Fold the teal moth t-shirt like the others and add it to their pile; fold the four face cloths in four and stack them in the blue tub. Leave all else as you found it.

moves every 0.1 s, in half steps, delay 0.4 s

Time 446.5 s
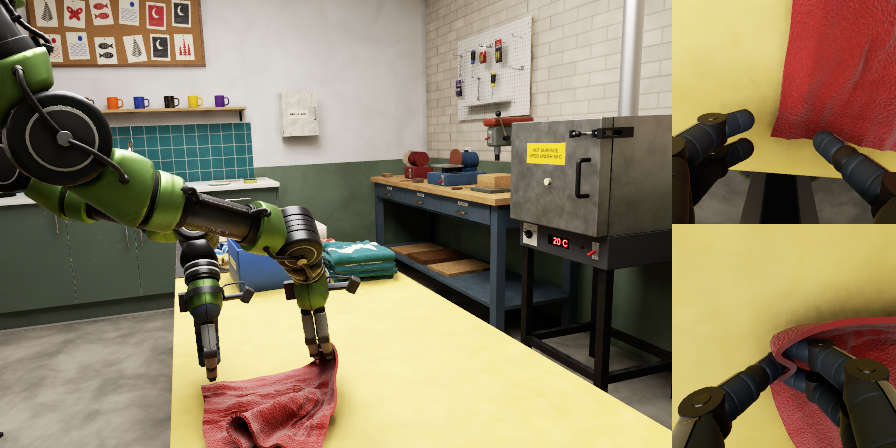C510 R489592458512599504495505400000t500494646i512508648m488504646e419497394 L440595454500600500529500404043t500530646i512470647m488471646e355505477

L500530494500510500500
L502530494500510500500
L501524496500508500500
L501514498
L499510497
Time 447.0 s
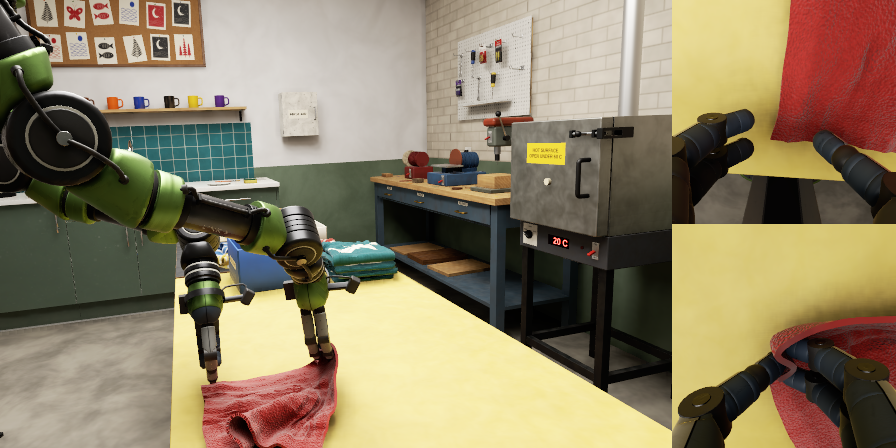C510 R489592458512599504495505400000t500494646i512508648m488504646e419497394 L440596454501600500528500404043t500530646i512470647m488471646e356505477

L498508499
L498508499
L498508499
L498506499
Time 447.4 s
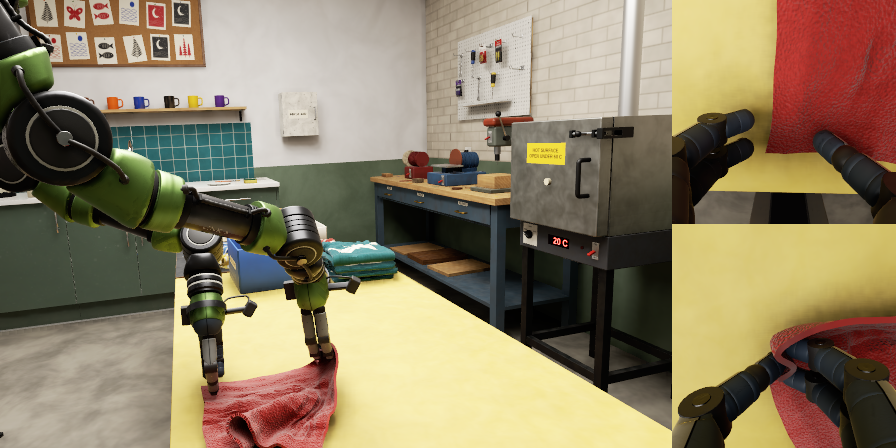C510 R489592458512599504495505400000t500494646i512508648m488504646e419497394 L441601453500600500523500403043t500530646i512470647m488471646e360505477

Lt500501500
L498504499502500501500
hold
hold
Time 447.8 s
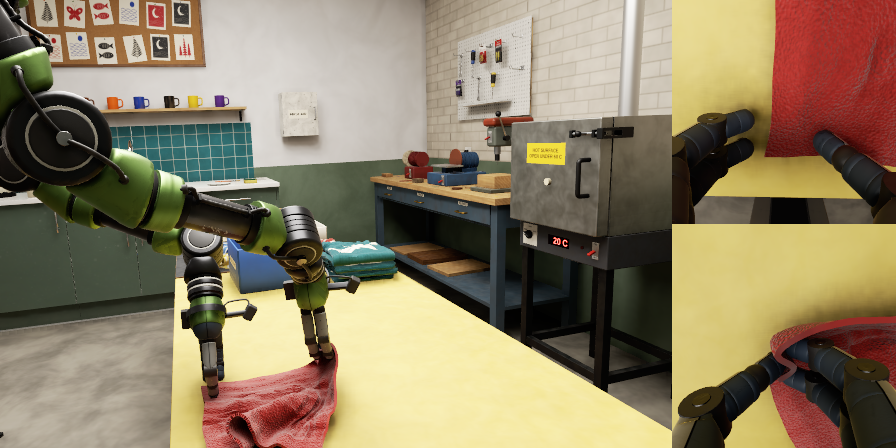C510 R489592458512599504495505400000t500494646i512508648m488504646e419497394 L441602453501600500523500403043t500530646i512470647m488471646e361505477

Lt500502500
hold
hold
Lt500497501i500506500m500505500
